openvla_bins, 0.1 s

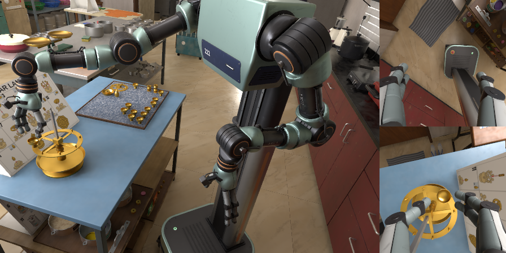R -559 16 892, -17 91 39, -92 -29 28, 46, tips 0 -32 146, 12 31 147, -12 31 147. L 89 231 787, -11 83 55, -43 -53 73, 126, tips 0 75 145, 12 -74 147, -12 -74 147. Base. Camera 1526, 10 -83 -55

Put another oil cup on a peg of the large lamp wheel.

128 128 128 128 128 128 93 128 128 128 128 128 128 128 128 128 128 128 128 128 128 128 255 128 128 128 128 128 128 128 128 128 128 128 128
